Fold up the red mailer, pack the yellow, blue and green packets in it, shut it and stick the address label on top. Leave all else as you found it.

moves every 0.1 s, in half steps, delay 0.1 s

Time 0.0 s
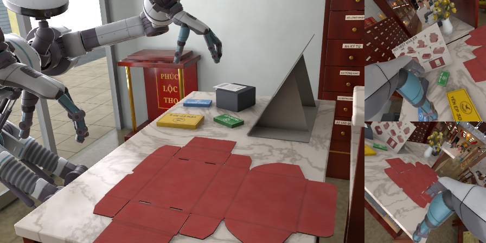C521 R423575444501600501599500485119t521486652i530630654m506630655e300482491 L511563571500600500401500515119t522514652i530370654m506370654e468540685

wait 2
R500502500 L500502500
Re501496496 Le499498502
hold
Re504488495 Le498492501
Re504486493 Le497492503
Re504484493 Le497488503
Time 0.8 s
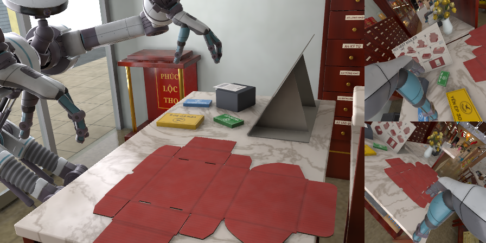C521 R423575444500600501599500485119t521486652i530630654m506630655e300481490 L511563571500600500401500515119t522514652i530370654m506370654e468540686

R500502500e505484491 L500504500e497490503
Re505482491 Le497488503
Re505480491 Le497486503
R500502500e505480489 L500504500e497486503
Re506478487 Le496484505
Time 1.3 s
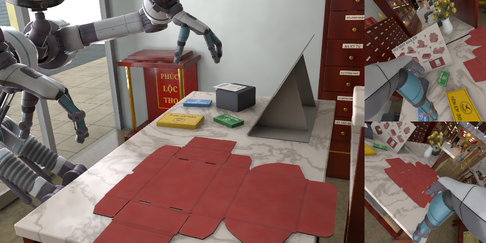C521 R423575444500600501599500485119t521486652i530630654m506630655e301476488 L511563571500600500401500516119t522514652i530370654m506370654e467536687

Re506476487 Le496482505
Re508474488 Le496482505
Re508474488 Le496480505
Re508476486 Le496480505
Re508474486 Le497480503
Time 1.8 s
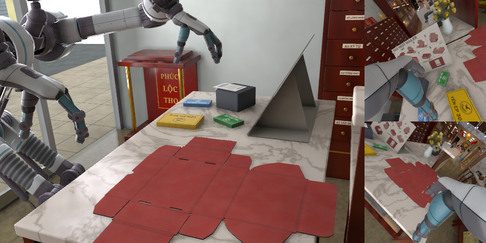C521 R423575444500600501599500485119t521486652i530630654m506630655e304469484 L511563571500600500401500516119t522514652i530370654m506370654e466530688

Re510472486 Le495480503
Re510474486 L500502500e495480505
Re510476486 Le495480503
Re510476486 Le495480503
Re510476486 Le495480503
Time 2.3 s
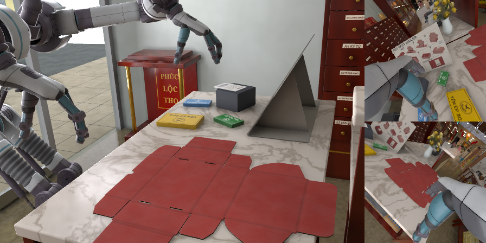C521 R423575444500600501599500485119t521486652i530630654m506630655e306463481 L511563571500600500401500516119t522514652i530370654m506370654e465525688

R500502500e511476484 Le493478502
Re512474485 Le493476502
Re512474485 Le491474502
Re512476485 L500502500e491476502
Re512476485 L500502500e491474502
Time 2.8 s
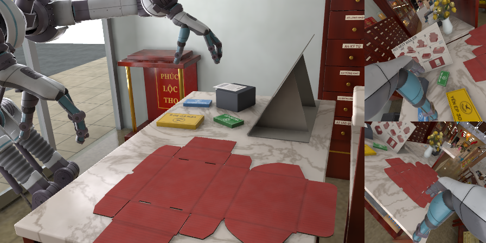C521 R423575444500600501599500485119t521486652i530630654m506630655e309455476 L511563571500600500401500516119t522514652i530370654m506370654e462517689

Re512476485 Le489474501
Re512476485 Le487472501
Re512476485 Le486472498
Re514476485 Le484470498
R500498500e514476485 Le482468497
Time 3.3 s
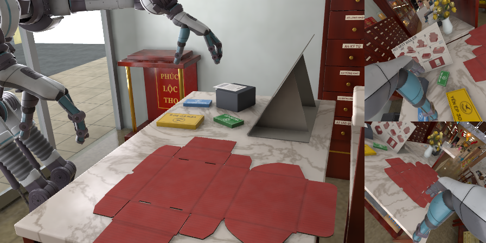C521 R423575444500600501599500485119t521486652i530630654m506630655e312450472 L511564571500600500401500516119t522514652i530370654m506370654e460511689

Re512478485 Le480466497
Re512482487 Le480466497
Re511486491 L500500500e483472495
R499500502e508488492 Le485480496
Re506490493 L500496500e485482496
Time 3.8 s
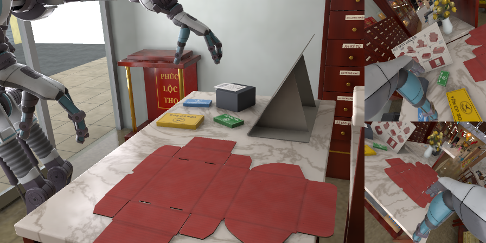C521 R422575444500600501599500485119t521486652i530630654m506630655e315445469 L511564571500600500401500516119t522514652i530370654m506370654e455502687

Re504490495 Le485482496
R500496500 L499496502
R500498500e502494499 Le490488497
Re502494499
R504490499 L502486499
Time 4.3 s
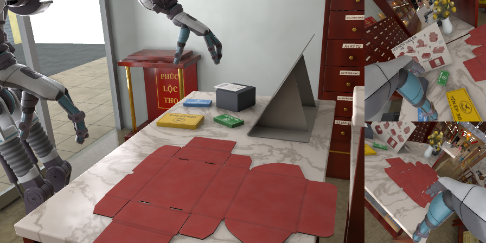C521 R422576444500600501599501485119t521486652i530630654m506630655e317444467 L510565571499600501401499516119t522514652i530370654m506370654e451499686

hold
hold
hold
hold
hold
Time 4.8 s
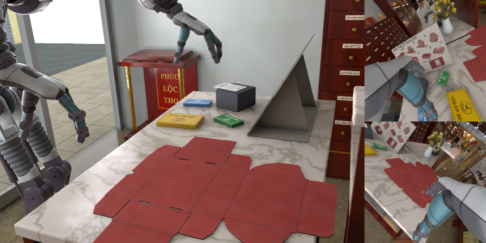C521 R423575444500600501599500485119t521486652i530630654m506630655e316443467 L511563571500600500401500516119t522514652i530370654m506370654e451498686

hold
hold
R502500501501498498500
R503500503501498496500
R505500505502500494500e497504497
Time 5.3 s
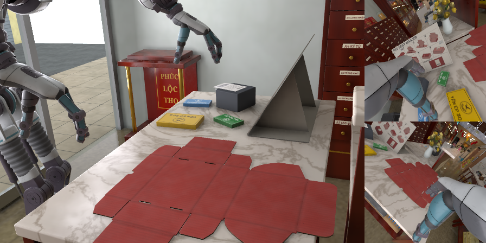C521 R423575444501600501599499486119t521486652i530630654m506630655e315444466 L511563571500600500401500516119t522514652i530370654m506370654e451498686

R506500508504500495500
R510502509504500493500
R511508511505500491500
R513504512503500488500e486524492 L501498498
R515502514504500486500e484526491
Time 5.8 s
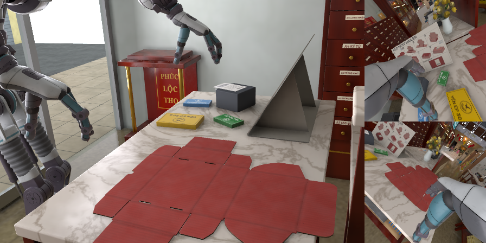C521 R425576446507600504599494486119t521486652i530630654m506630655e313448465 L511564571500600500401500516119t522514652i530370654m506370654e450498686

R518504517504500486500
R522504518504500486500
R521506520504502485500
R523510521504502485500
R527510522504502485500
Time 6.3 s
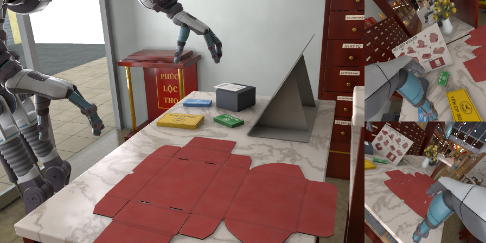C521 R431577451519598508597482484119t521486652i530630654m506630655e308457462 L511563571500600500401500516119t522514652i530370654m506370654e450497686

R530510525504504485500e483558487
R531512529504504486500e478564488
R535514532504504486500e485572488
R536518541506504487500e489576489
R538518544505504491500e490576491
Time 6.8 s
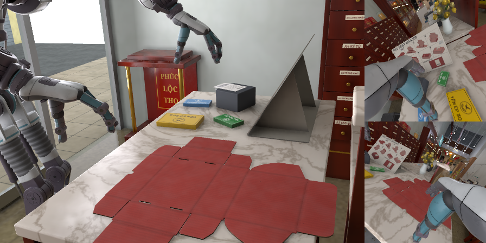C521 R439580459532594511594471481119t521486652i530630654m506630655e304472459 L511563571500600500401500516119t522514652i530370654m506370654e450498686

R537522547505502495500e500578492
R539520554505500495500e506574493
R541518561505498497500e511574497
R540524573506496500500e517578498
R542518582508492502500e520574501
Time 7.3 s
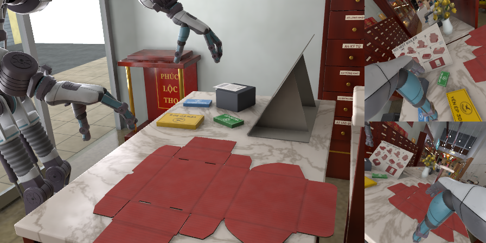C521 R449585473536592515592467478119t521486652i530630654m506630655e304493457 L511563571500600500401500516119t522514652i530370654m506370654e450497686

R538514587507488504500
R538510597505482504500
R527522599502480507500
R522508585496478505500e534548505
R515502581492474506500e528542505
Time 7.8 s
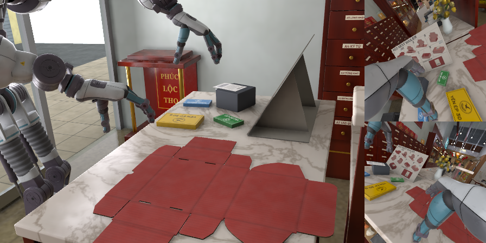C521 R458590499530592524595472488119t521486652i530630654m506630654e312511458 L510564571500600500401500516119t522514652i530370654m506370654e450498686

R506504576490470506500
R505496572491468504500
R499498572490466506500
R498496574491466504500
R499492572491464502500
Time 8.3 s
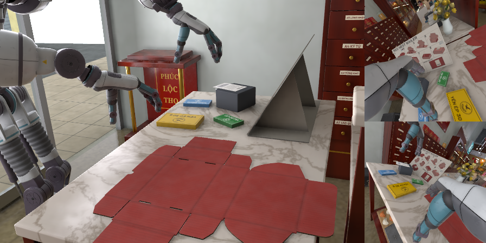C521 R460590520519596522596477518119t521486652i530630654m506630654e321520459 L511563571500600500401500516119t522514652i530370654m506370654e450497686

R495490571492464500500
R494486569494464498500
R492484566496464499500
R491482562496466499500e532508505
R490482559497466497500e530504504
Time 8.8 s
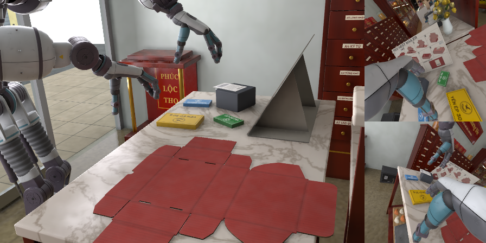C521 R458587539513597520583479551119t521486652i530630654m506630654e329525462 L511563571500600500401500516119t522514652i530370654m506370654e450497686

R492482554497468495500e528506505
R491482549497470495500e525506507
R489482547499472496500e523506506
R491482541499474496500e522504504
R492486537501478496500e520504503
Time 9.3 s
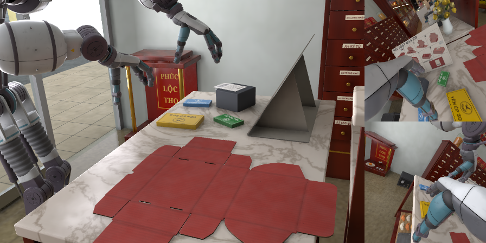C521 R454582554512597520564477574119t521486652i530630654m506630654e337526463 L511563571500600500401500516119t522514652i530370654m506370654e450497686

R492488531501482496500e515504504
R494486523501484496500e512502503
R495490519501486496500e512502503
R496494515501490498500
R497496510501494498500
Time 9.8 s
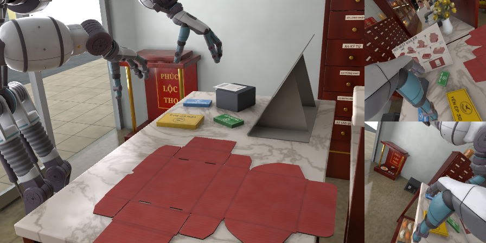C521 R452579562512597522549475584119t521486652i530630654m506630654e341527464 L511563571500600500401500516119t522514652i530370654m506370654e450497686

R499498504
hold
hold
hold
B501498499
B503495498
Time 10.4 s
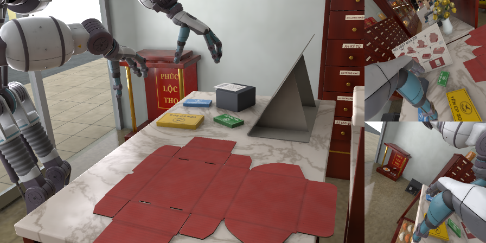C521 R452578563513597523546474585119t521486652i530630654m506630654e341527464 L511563571500600500401500516119t522514652i530370654m506370654e450497686

B505492497
B506489496
B508485494
B510482493
B512479492
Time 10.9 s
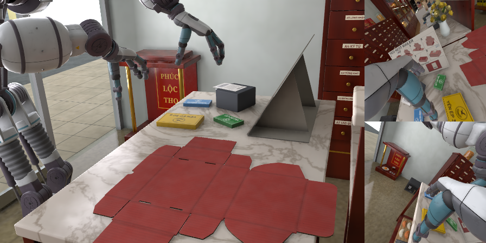C521 R453578555513597522548474584119t521486652i530630654m506630654e341527459 L512563561500600500401500517119t522514652i530370654m506370654e453498679

B513476491
B514473489
B515471488
B517469488
B518467487
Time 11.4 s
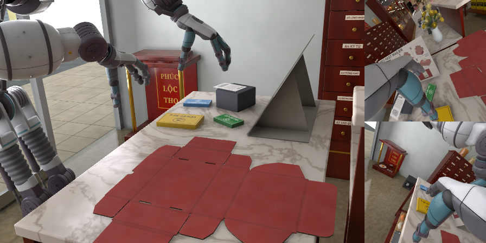C521 R455578534514597522551474582119t521486652i530630654m506630654e340527443 L515563538500600500402500521119t522514652i530370654m506370654e460497659

B519465486
B520464486
B520463486
B520462485
B521461485
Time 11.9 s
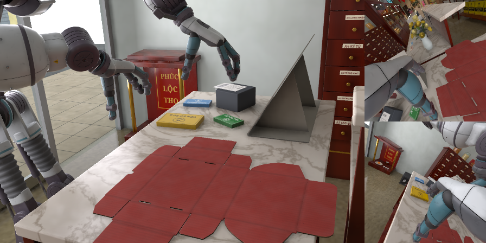C521 R458578502515597521556474579119t521486652i530630654m506630654e337527417 L517563503500600500404500527119t522514652i530370654m506370654e470497625

B521461485
B521461485
B521461484
B521462485
B520463486
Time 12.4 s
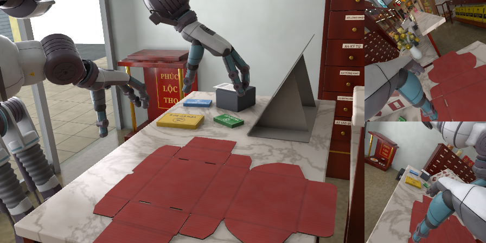C521 R458578474516597520560474576119t521486652i530630654m506630654e333527398 L517563472500600500405500532119t522514652i530370654m506370654e476497599

B519464486
B519466486
B518468487
B517470488
B515472489
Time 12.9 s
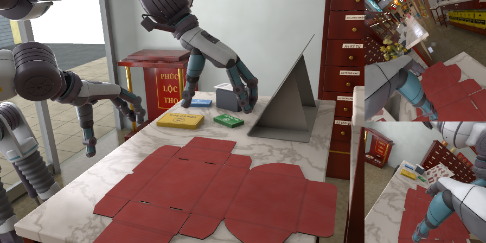C521 R457578447517597520564474572119t521486652i530630654m506630654e328527377 L516563441500600500407500537119t522514652i530370654m506370654e482497570

B514474490
B513476491
B511479492
B509483493
B508486494
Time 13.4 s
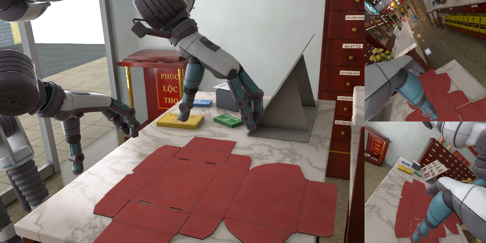C521 R455578428518597519566474570119t521486652i530630654m506630654e324527362 L514563420500600500408500540119t522514652i530370654m506370654e485497549

R501498504 B506490496
B504493497
B502496499
hold
hold
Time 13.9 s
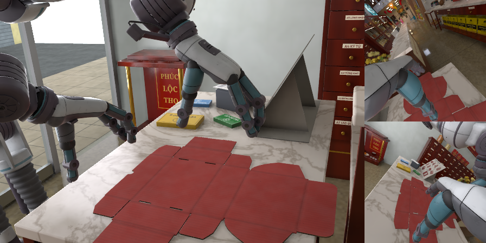C521 R455578422518597519567474569119t521486652i530630654m506630654e322527356 L513563414500600500409500541119t522514652i530370654m506370654e486497541

hold
hold
hold
hold
R495540505508492492500t500503501i500497501m500497500 L488512530500514506500t500497501i500503501m500503500
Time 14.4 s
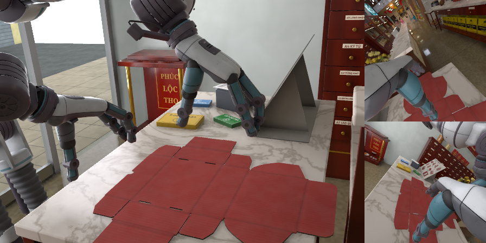C521 R455578422518597519567474569119t521486652i530630654m506630654e322527356 L513563414500600500409500541119t522514652i530370654m506370654e486497541

R491580510516482486500t500506501i500494501m500493500 L475524562499530512500t500494501i500506501m500507500
R490598514518482486500t500509501i500491501m500490500 L473532578498534516500t500491501i500509501m500510500
R495588511513486489500t500510501i500490500m500489500 L473526576497536518500t500490500i500510500m500511500e511516596
R496584505508492494500t500511500i500490500m500489500 L470528571497536518500t500490500i500510500m500511500e504514590
R496574499503496497500t500511500i500490500m500489500 L468530570500534516500t499489500i500510500m500511500e501518585
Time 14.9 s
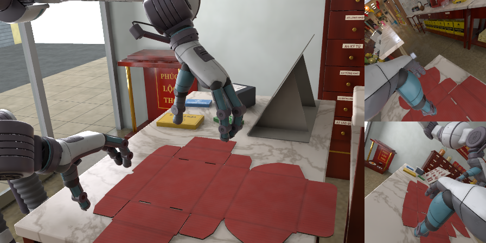C521 R453598425524591533554459573100t522497653i530618655m506619654e320540361 L506569430489599500424491564101t522503653i530382655m506381654e488501561

R499544498t500510500i500490500m500489500 L468530570499534518500t500489500i500510500m500511500e499520581
Rt500510500i500489500m500489500 L470532573499536518500t500488500i500511500m500511500
Rt500511500i500489500m500489500 L472528573497536518500t500489500i500511500m500511500
R499500502t500510500i500489500m500489500 L472530573499536518500t500489500i500511500m500511500
Rt500509500i500490500m500494500 L470534571499534518500t500490500i500510500m500506500
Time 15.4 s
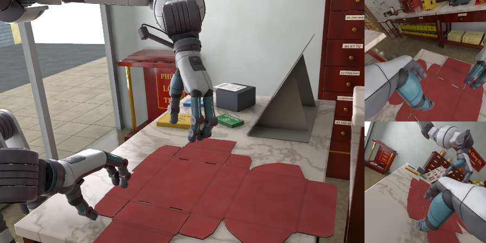C521 R453606425525591534553458573067t522514653i530601655m506601654e320545363 L497577450476597505451483585067t521486653i530399655m506399654e487507582

Rt500508500i500495500m500495500 L469532568499534518500t500498500i500505500m500505500
Rt500502500i500497500m500496500 L468530570499536518500t500498500i500503500m500504500e487522548
Rt500502500 L468530570499536518500t500502500m500501500
Ri500497500m500499500 L470530571500536516500t500493499i500506499m500502499
Rt500509499i500493499m500498499 L468534572500534516500t500499500i500501500m500501500
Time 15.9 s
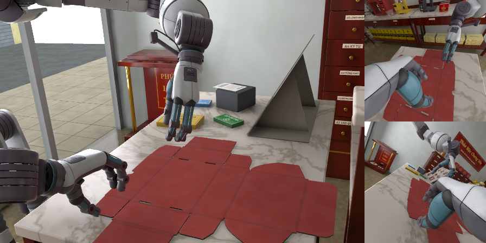C521 R453606425525591534553458573052t522521654i530594655m506594654e320545363 L488585469465593514484480597054t522480653i530406655m506406654e483514596

Rt500501500i500499500m500499500 L468530570499534518500t500499500i500501500m500501500
Ri500502500m499500500 L469532568499536518500t500500501i500498500
Rt500497500m500501500 L471538569502536517500t500499500e489524518
L472546563502532517500t500499500i500499500e491522512
L480560544501522513500e491530502
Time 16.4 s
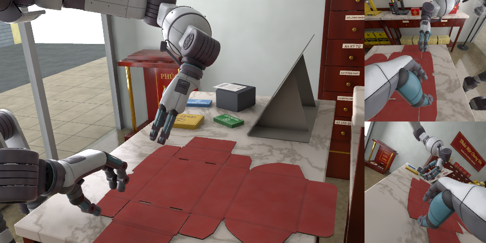C521 R453606425525591534553458573049t521523653i530593655m506593654e320545363 L479595488458587525518481596050t522477653i530408654m506407654e479521605

L487570523500514506500e491534494
L493548511e496522493
L499516502
hold
hold
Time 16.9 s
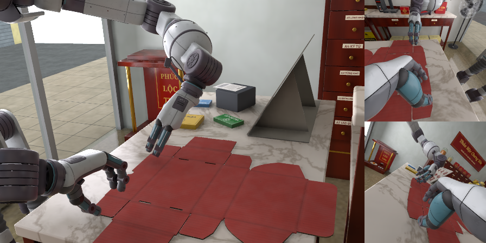C521 R453606425525591534553458573050t522523653i530593655m506593654e321545363 L476606493457585529528482594050t522477653i530407655m506407654e477527605

hold
hold
R500508500 L500512500
R500518500 L501526502
R499522502502500501500 L501532502
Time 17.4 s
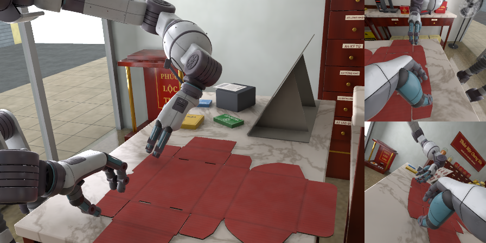C521 R453607425525591534553458573050t522523653i530593655m506593654e321545363 L476608493457585529528482594050t522477653i530407655m506407654e477528605

R501520502 L501528502
R506512510 L501520502
R509512519 L501518504502498501500m498497502
R513510527 L503516505m498496503
R514508525t500497501 L504514507504500501500m498494504
